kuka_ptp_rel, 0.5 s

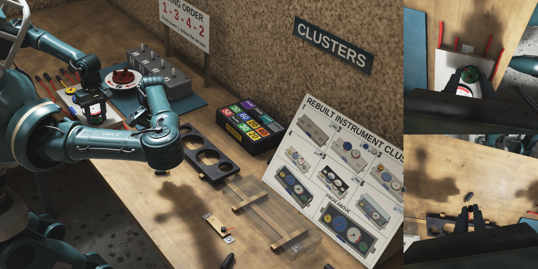R joints 119 69 -116 126 -82 84 45, 358 -280 115, 1 0 -100, -17 99 0, 12. L joints 89 26 -97 109 -92 83 -21, 386 49 42, -1 -1 -100, -97 25 1, 42. Torso joints 370. Base. Camera -430 -1146 1049, 60 52 -61, 66 -75 0

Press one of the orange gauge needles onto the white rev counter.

R: PTP_REL {A1 -0.33, A2 -1.00, A3 0.28, A4 -0.02, A5 0.17, A6 -0.34, A7 -0.61}
R: GRIP(0.4)
L: PTP_REL {A1 0.54, A2 0.12, A3 0.48, A4 0.30, A5 0.54, A6 0.45, A7 0.14}
L: GRIP(56.1)
